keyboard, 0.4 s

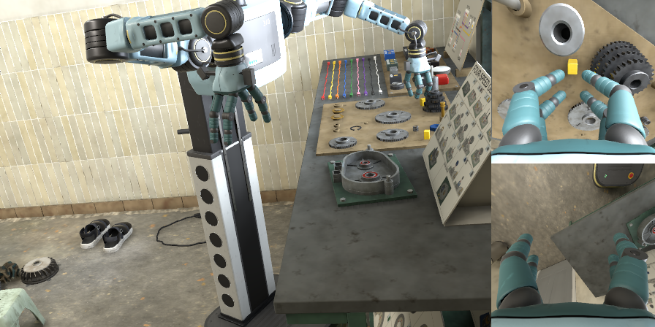R -67 362 1101, 0 100 0, 62 0 78, 112, tips 19 -66 131, 19 66 131, -19 66 131, -19 -66 131. L 529 616 1950, 0 100 0, 28 0 -96, 23, tips 18 20 131, 19 -20 131, -19 -19 131, -19 19 131. Base. Camera 677, -6 37 93, 99 16 0

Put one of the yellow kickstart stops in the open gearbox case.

L> a1 f6 w1 k2 l1 x1
